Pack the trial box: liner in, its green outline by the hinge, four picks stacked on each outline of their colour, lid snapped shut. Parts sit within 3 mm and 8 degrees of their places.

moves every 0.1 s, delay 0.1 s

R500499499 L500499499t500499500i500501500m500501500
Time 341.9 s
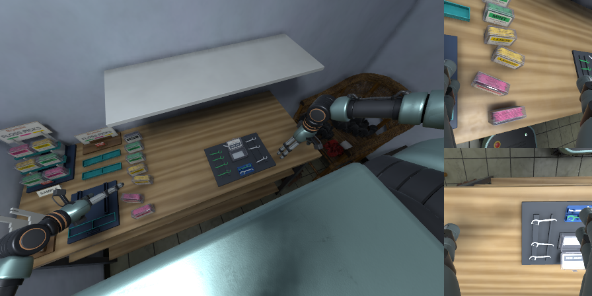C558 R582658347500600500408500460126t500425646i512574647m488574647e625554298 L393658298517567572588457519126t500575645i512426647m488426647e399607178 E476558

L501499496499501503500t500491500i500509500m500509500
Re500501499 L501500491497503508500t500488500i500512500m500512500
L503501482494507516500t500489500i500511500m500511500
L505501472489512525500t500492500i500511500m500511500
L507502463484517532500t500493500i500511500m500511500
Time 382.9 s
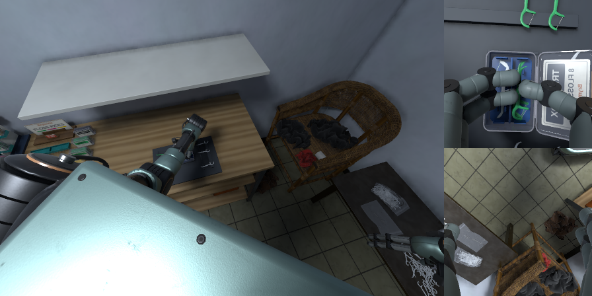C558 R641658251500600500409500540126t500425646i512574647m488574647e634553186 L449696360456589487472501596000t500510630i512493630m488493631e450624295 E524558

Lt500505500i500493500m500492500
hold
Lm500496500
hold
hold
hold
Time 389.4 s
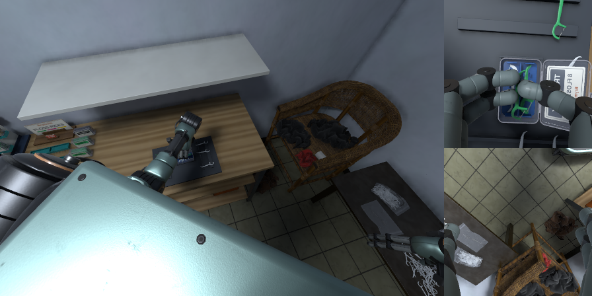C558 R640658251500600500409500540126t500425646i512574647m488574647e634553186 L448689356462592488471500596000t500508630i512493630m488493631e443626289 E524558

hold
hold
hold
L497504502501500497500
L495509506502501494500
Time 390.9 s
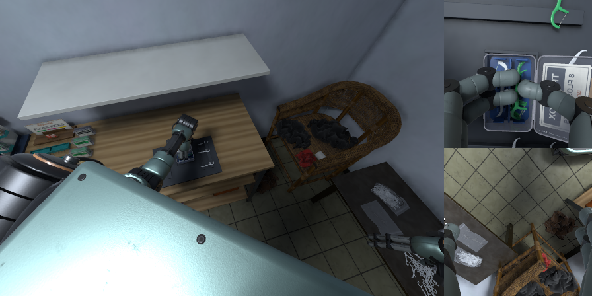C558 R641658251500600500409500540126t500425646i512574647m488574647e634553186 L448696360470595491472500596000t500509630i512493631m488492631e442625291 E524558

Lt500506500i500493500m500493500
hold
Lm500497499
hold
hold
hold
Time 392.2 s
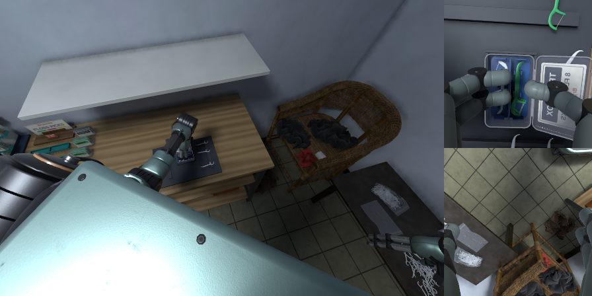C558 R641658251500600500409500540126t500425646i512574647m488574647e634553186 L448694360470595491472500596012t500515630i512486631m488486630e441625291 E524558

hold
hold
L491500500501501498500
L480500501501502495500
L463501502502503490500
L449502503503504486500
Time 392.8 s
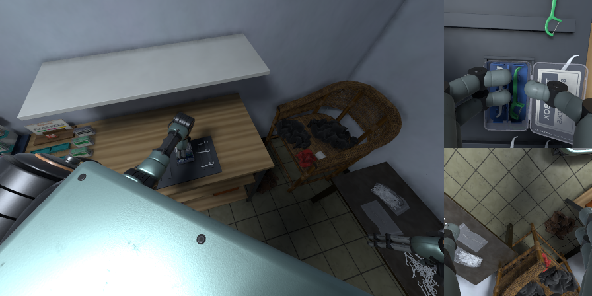C558 R640658251500600500409500540126t500425646i512574647m488574647e634553186 L444693360472596492473500596012t500515630i512486631m488486630e436625290 E524558

L442502503504505484500
L443501503504505484500
L456500503503503488500
L473499502502502492500
L489499501
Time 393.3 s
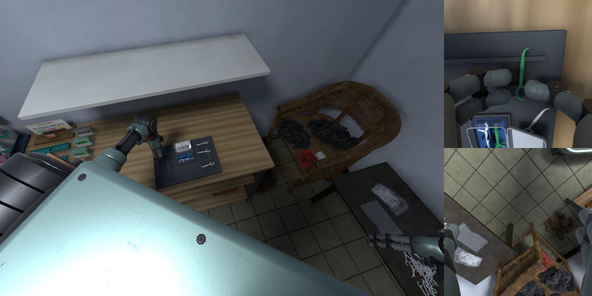C558 R641658251500600500409500540126t500425646i512574647m488574647e635553186 L419695362497600499481500598012t500515630i512486631m488486630e408614288 E524558

L497499499501500499500
L500499499
hold
L499501499
L500508499
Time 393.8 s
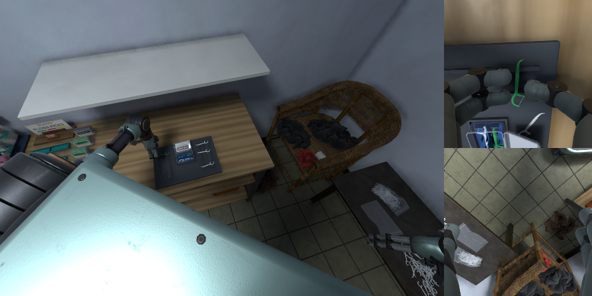C558 R641658251500600500409500540126t500425646i512574647m488574647e634553186 L416694362500600500481500598012t500515630i512486631m488486630e404612287 E524558

L501515498
L501517498
L500515498500501500500
L499509499
hold
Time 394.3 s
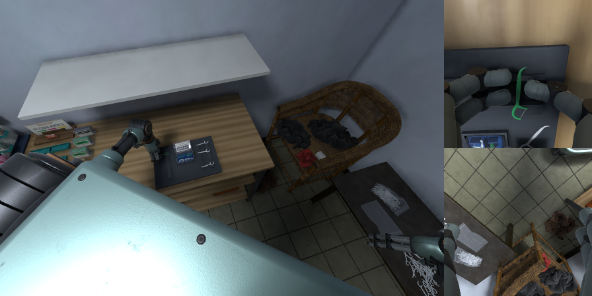C558 R641658251500600500409500540126t500425646i512574647m488574647e634553186 L416701362500600500482500598012t500515630i512486631m488486630e408614288 E524558

Lt500501500
hold
Lt500495500i500504500m500504500
Li500505500m500505500
Li500505500
Lt500497500i500505500m500505500
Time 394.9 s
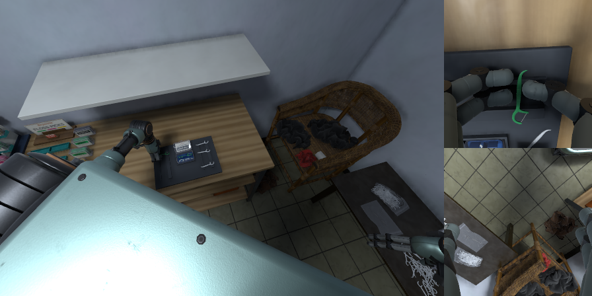C558 R641658251500600500409500541126t500425646i512574647m488574647e634553186 L416702362500600500482500598006t500512629i512488631m488488630e409615288 E524558

Lt500497500i500505500m500505500
Lt500497500i500505500m500505500
L500498499t500496500
L500492499t500499499i500501499m500501499
L501483499t500498497i500502498m500503497
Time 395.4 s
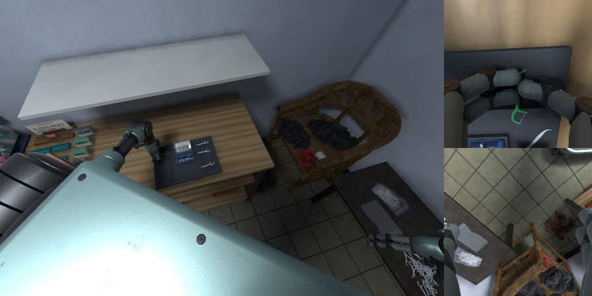C558 R641658251500600500409500540126t500425646i512574647m488574647e634553186 L416702362500600500482500598000t500509630i512494631m488493632e409614288 E524558

L508472498499499502500
L519467496498498506500t500496498i500503499m500504498
L537477493497497511500
L553490491496495515500
L559497491496494517500
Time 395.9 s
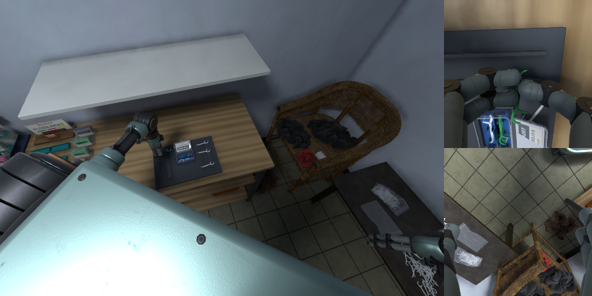C558 R641658251500600500409500540126t500425646i512574647m488574647e635553187 L427690360489599497479500598000t500509630i512494631m488493631e416619287 E524558

L556498492496495517500
L540499493497496513500
L524499495498498508500
L509500497499499504500
L501500499
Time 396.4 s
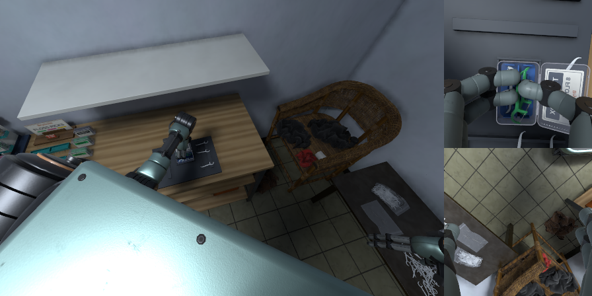C558 R640658251500600500409500540126t500425646i512574647m488574647e634553186 L447689356468594490472500596000t500509630i512494631m488493631e439626287 E524558

L498500499
hold
L499500500
L498504503500500501500
L496508506500499502500
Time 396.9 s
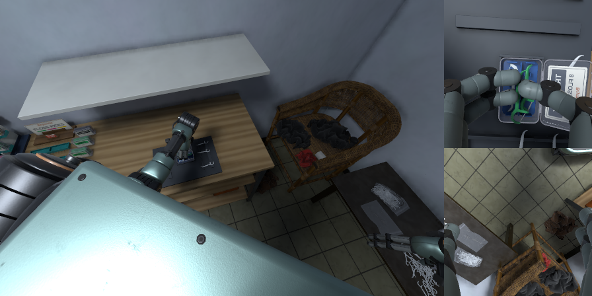C558 R641658251500600500409500540126t500425646i512574647m488574647e634553186 L448689356466594490471500596000t500509630i512494631m488493631e441626288 E524558

L497511507500499502500
L497512506500499502500
L499511503
L500508501
hold
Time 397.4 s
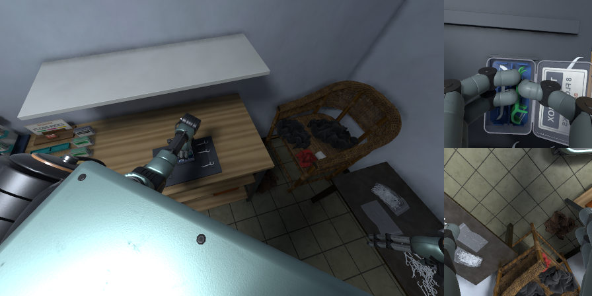C558 R641658251500600500409500540126t500425646i512574647m488574647e634553186 L447695359463592489470500595000t500509630i512494631m488493631e444625292 E524558

L499501499t500497498i500502499m500503499
Lt500499499i500501499m500501499
Lt500501500i500499500m500499500
Lt500502500i500498500m500498500
Lt500504500i500496500m500496500
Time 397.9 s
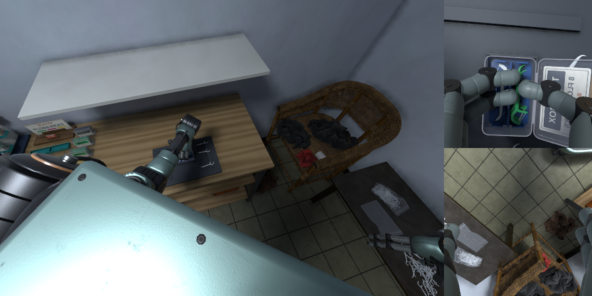C558 R641658251500600500409500540126t500425646i512574647m488574647e634553186 L447696360463592489470499595000t500509630i512494631m488493631e445625292 E524558

Lt500506500i500491500m500493500
Li500493500
hold
hold
Li500499499
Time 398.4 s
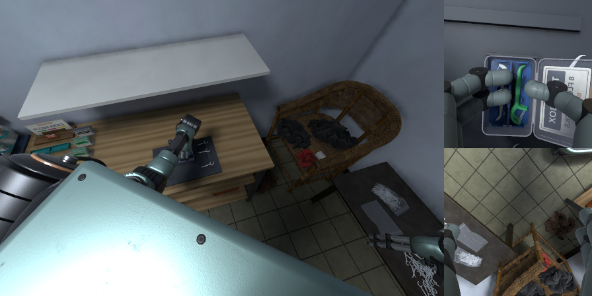C558 R641658251500600500409500540126t500425646i512574647m488574647e634553186 L447696359463592489470499595012t500515630i512486631m488486631e445625292 E524558

hold
L499498499
hold
L499497499
L499495499
L499493500
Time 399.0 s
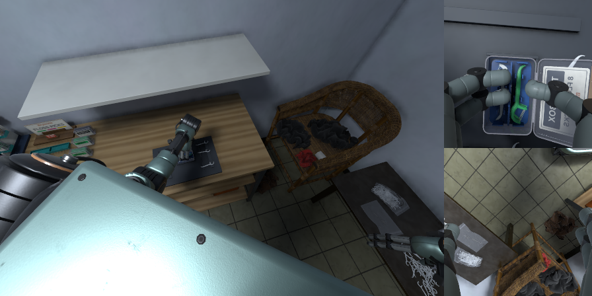C558 R641658251500600500409500540126t500425646i512574647m488574647e634553186 L447695359463592489470499595013t500516630i512485630m488485631e444625292 E524558

L499493500
L499495500
hold
hold
L500499499
L501499498
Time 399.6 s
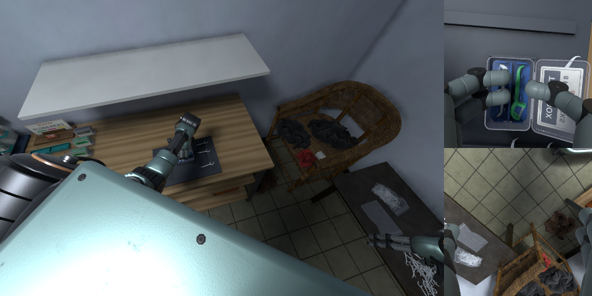C558 R641658251500600500409500540126t500425646i512574647m488574647e634553186 L447693360463592489470499595013t500516630i512485630m488485631e444625291 E524558

L507500495501499497500
L516500491502498494500
L531501484504497489500
L543501478506497484500
L550502474507496481500
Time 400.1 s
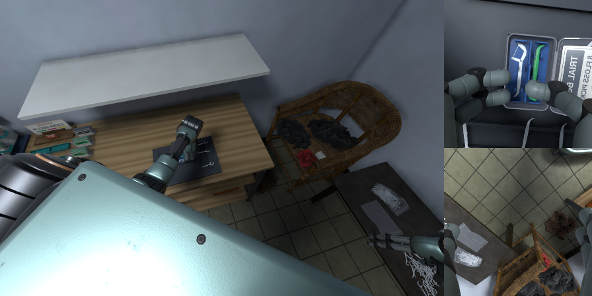C558 R641658251500600500409500540126t500425646i512574647m488574647e634553186 L458694355475596492467499594013t500516630i512485630m488485631e444627287 E524558

L548502475506496482500
L537501481504497486500
L524501488503498490500
L510501494
L502500498
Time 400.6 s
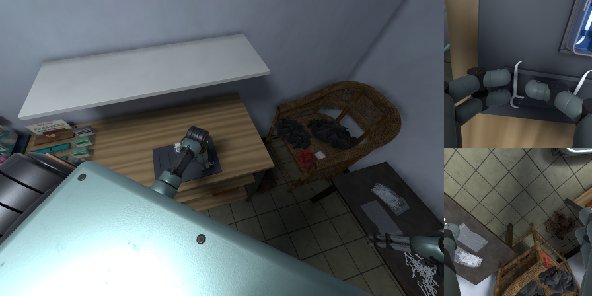C558 R641658251500600500409500540126t500425646i512574647m488574647e634553187 L478695346499600500462499592013t500516630i512485630m488485631e446630273 E524558

hold
hold
L498508499
L499516499
L499518499500499500500
L499514499
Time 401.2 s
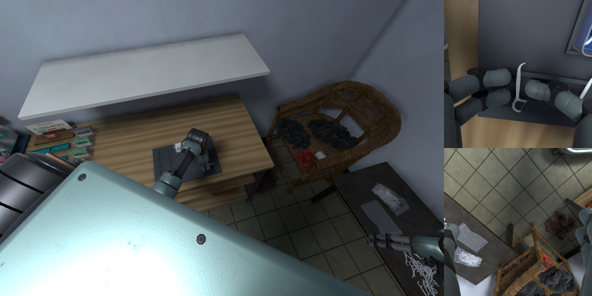C558 R641658251500600500409500540126t500425646i512574647m488574647e634553187 L478698345500600500462500592013t500516630i512485630m488485631e447630272 E524558

L498508499
hold
hold
hold
Lt500495499i500505500m500506499
hold
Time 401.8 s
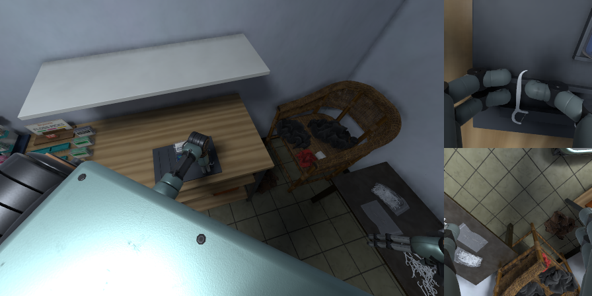C558 R641658251500600500409500540126t500425646i512574647m488574647e634553186 L478702345500600500461500592013t500516630i512485630m488485631e447630273 E524558

Lt500495500
Lt500497500i500505500m500505500
Lt500497500i500505500m500505500
Lt500497500i500505500
L499497500500498499500t500501500i500501500m500501500
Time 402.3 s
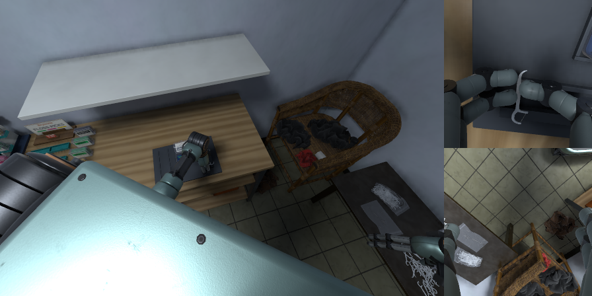C558 R641658251500600500409500540126t500425646i512574647m488574647e634553186 L478702345500600500461500592000t500510629i512492630m488493631e447630273 E524558

L497492501500493498500t500499498i500500499m500501498
L495489502500485497500t500498498i500501499m500502498
L492489504500475496500
L489490506500465494500t500497499m500503499
L488492507499460493500
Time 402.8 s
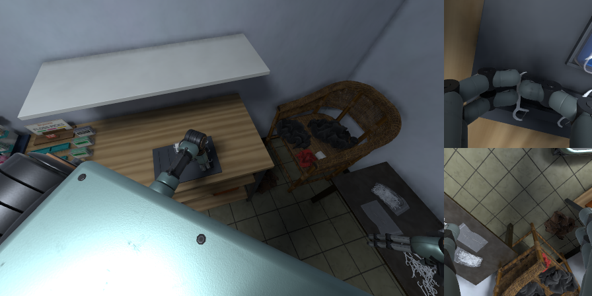C558 R641658251500600500409500540126t500425646i512574647m488574647e634553186 L476698346503600501442501581000t500510629i512494630m488493630e443630273 E524558

L486493507498455492500
L485494508497450491500i500502499
L485494508495449490500m500504498
L486494509494450489500
L485494509492449488500
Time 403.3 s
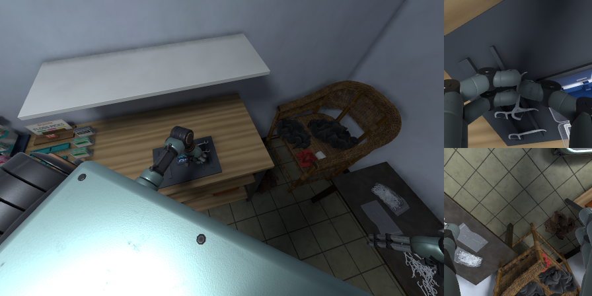C558 R641658251500600500409500540126t500425646i512574647m488574647e634553186 L470695350516599504402515512000t500509630i512494630m488493631e431628275 E524558

L485495508491449488500
L485494508489450488500
L485494508487451488500
L485494509486451487500
L485495509485451487500
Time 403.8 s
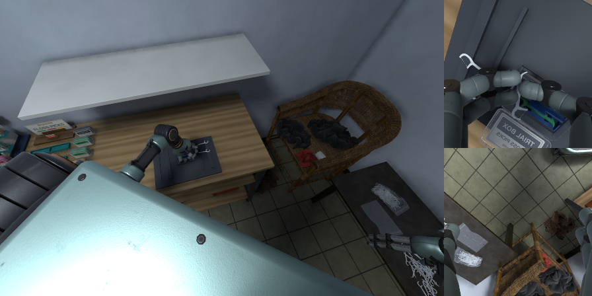C558 R641658251500600500409500541126t500425646i512574647m488574647e634553186 L463692355531595508437527427000t500509630i512494630m488493631e417623277 E524558

L485495508484452487500
L486495507483455487500
L488495506485463489500
L492496504490475492500
L496498502495486495500
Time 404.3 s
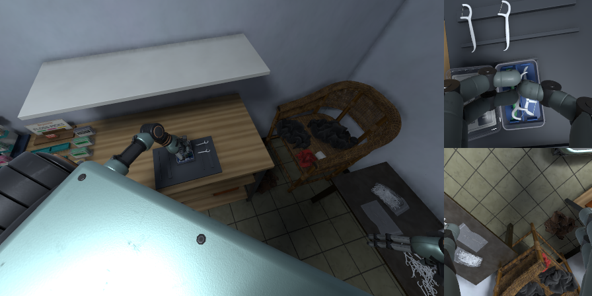C558 R641658251500600500409500540126t500425646i512574647m488574647e635553186 L456689360544589513521504402000t500509630i512494630m488493631e407616279 E524558

hold
L500499499499499500500
L500499499
hold
L500502498500500502500
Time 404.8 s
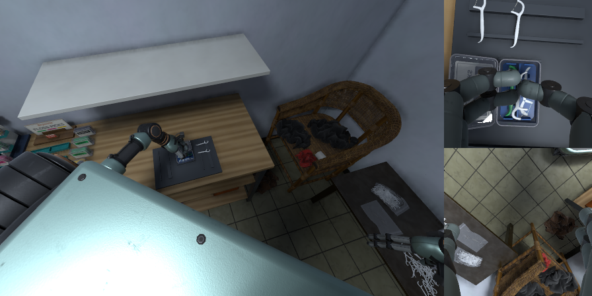C558 R641658251500600500409500540126t500425646i512574647m488574647e634553186 L456689360545588513529500404000t500509630i512494630m488493631e407616279 E524558

L502506495499500505500
L503510493498500507500
L503512493498500508500
L502512495498500506500
L500510497499500503500
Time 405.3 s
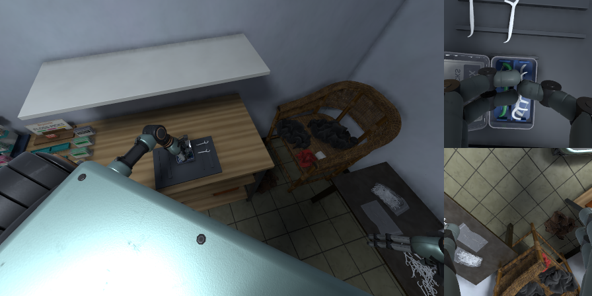C558 R641658251500600500409500540126t500425646i512574647m488574647e634553186 L456693358537592511529500404000t500509630i512494630m488493631e411619278 E524558

L498506499
L498502499
Lt500498499i500501499m500502499
Lt500499500i500501500m500500501
Lt500502500i500498500m500498500
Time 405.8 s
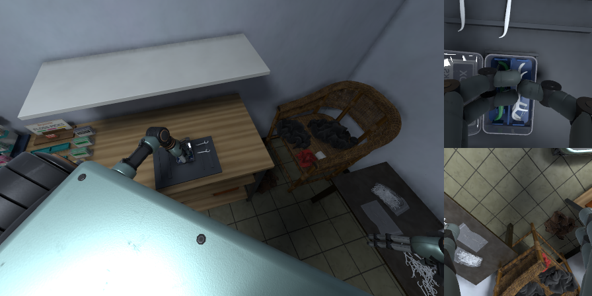C558 R641658251500600500409500540126t500425646i512574647m488574647e634553186 L456696358534593510529500404000t500509630i512494630m488493631e413621278 E524558

Lt500503500i500497500m500497500
Lt500506500i500494500m500494500
Li500493501m500493500
Lm500495500
hold
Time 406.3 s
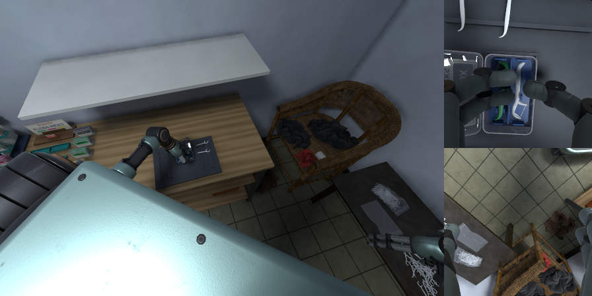C558 R641658251500600500409500540126t500425646i512574647m488574647e634553186 L456696358534593510529500404008t500514630i512489630m488488631e413621278 E524558

Li500498500
hold
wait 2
L500497500
L500495500
L499494499
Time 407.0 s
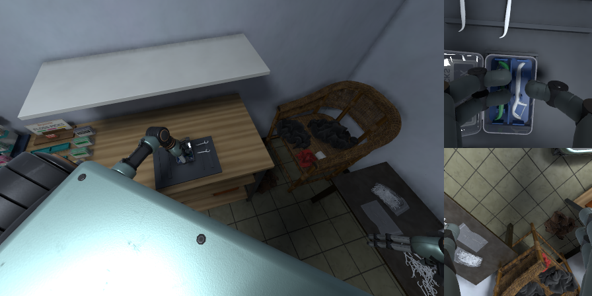C558 R641658251500600500409500540126t500425646i512574647m488574647e634553186 L456695358534593510529500404013t500516630i512486631m488486631e413620278 E524558

L499493499
L499494499
L499496499
hold
hold
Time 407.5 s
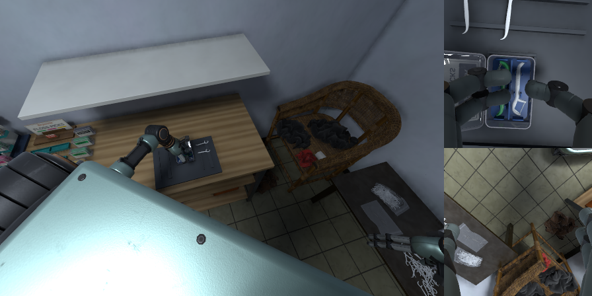C558 R641658251500600500409500540126t500425646i512574647m488574647e634553186 L456693358534593510529500404013t500516630i512486631m488486631e412620278 E524558

hold
L500499501502506501500
L502499504505515503500
L504499507509527506500
L506498509511538508500
L507498511512545510500
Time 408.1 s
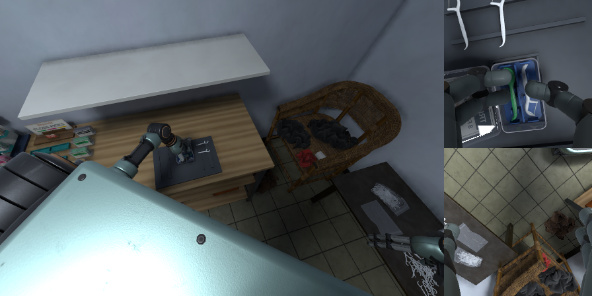C558 R641658251500600500409500540126t500425646i512574647m488574647e634553186 L458693360531595509492512401013t500516630i512486631m488486631e416621281 E524558

L507498512513549510500
L507498512512551510500
L507497512511551510500
L507497512510551510500
L507498512509551509500
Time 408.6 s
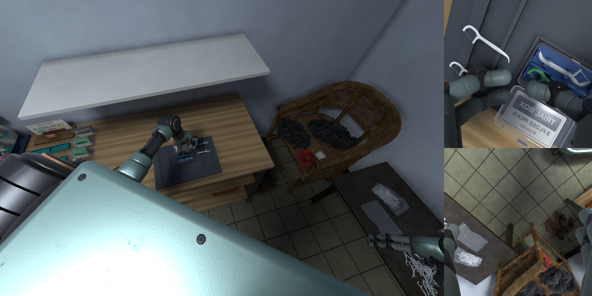C558 R641658251500600500409500540126t500425646i512574647m488574647e634553186 L461692366521598506421521442013t500516630i512486631m488486631e425623287 E524558

L507498513507553509500
L507498512506552509500
L508498512505551508500
L506498511504550507500
L506498511503549506500
